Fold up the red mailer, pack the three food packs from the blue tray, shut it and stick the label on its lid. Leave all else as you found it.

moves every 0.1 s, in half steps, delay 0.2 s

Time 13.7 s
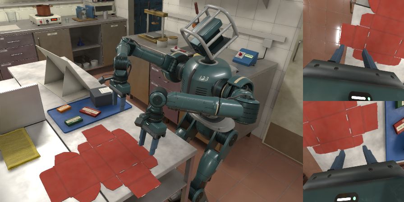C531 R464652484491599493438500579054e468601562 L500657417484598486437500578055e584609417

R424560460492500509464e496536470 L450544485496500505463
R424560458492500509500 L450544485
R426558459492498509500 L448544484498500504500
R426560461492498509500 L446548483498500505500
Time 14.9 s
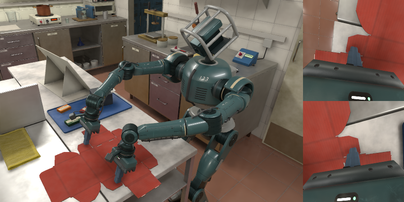C531 R427692464477596482437500578000e468627542 L473692407478596482437500578000e559629427

hold
R500508500 L500508500
R502510501 L502510501
R511510509501500498500 L511510509501500498500
R524510519504500495500 L524510519504500495500
R538512532505500493500 L539512530505500493500
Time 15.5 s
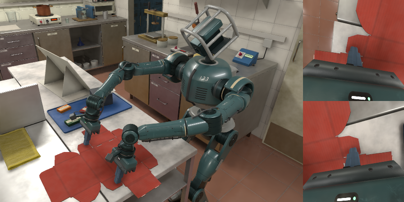C531 R427692464477595481437500578000e468628542 L473692407477596481437500578000e559629427

R547512538506500492500 L547512536506500492500
R551512542508500491500 L552512540506500492500
R551510542508500491500 L552510540506500492500e535482480
R550510541508500491500 L552510540507500490500
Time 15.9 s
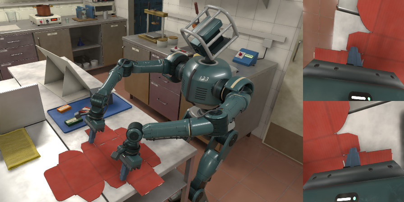C531 R431692468478596482437500577000e465625549 L478692411479596483437500578000e564627423

R548512541508500491500 L550510540507500490500
R543512536 L544510535508500492500
R535508529505500493500e496490520 L536510527505500493500
R521496522e499484513 L522510519
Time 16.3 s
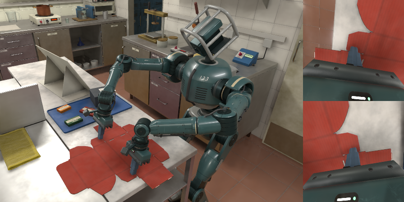C531 R442692477483598487437500577000e463623556 L489692420484598487437500578000e570624420

R502482516e500486511
R481478524 L505510502503500497500
R469488536 L505510502
R471504535
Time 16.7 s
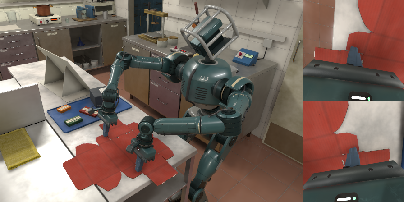C531 R446691482486598489437500577000e463620560 L493692424485598488437500578000e573623418

R481514524
R491520511
R497524503
R498516499
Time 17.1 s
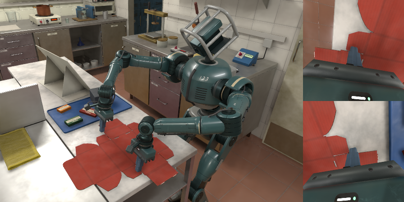C531 R441691488486598489437500577000e461620566 L493692424485598489437499578000e573624418

hold
hold
R496504489 L502514501
R495502482501502498500 L500518500
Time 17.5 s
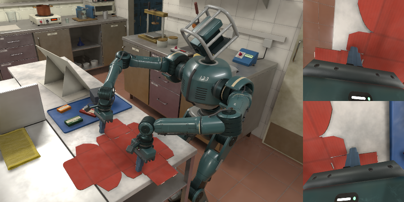C531 R441693489486598489437500577000e461622566 L493692424485598489437499578000e573624418

R498502479
R503502484
R507504484
R509504484 L503518497501502498500
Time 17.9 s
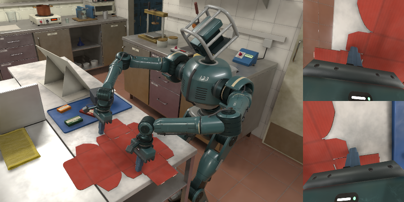C531 R440693486487599489437500578000e461622563 L493692424486598489437499578000e573624419

hold
R506502492 L503518497501500498500
R506494492
R507486490495498496500
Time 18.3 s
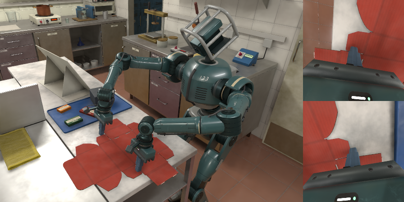C531 R441693485486599490438500578000e462622562 L493692424486598489438499578000e573624418

R510474487489496491500
R511470485482496486500
R515470480476494481500 L503518499
R518472475472494479500
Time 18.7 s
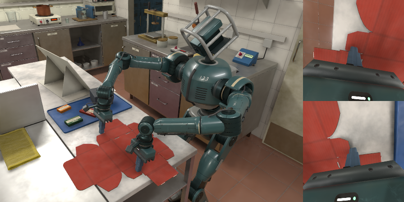C531 R442689484490598485437505577000e462622563 L493692424486598489438499578000e573624418

R525478467479494484500
R530488461489496491500
R541504450501498498500 L503518497
R548520440507500503500e513490436
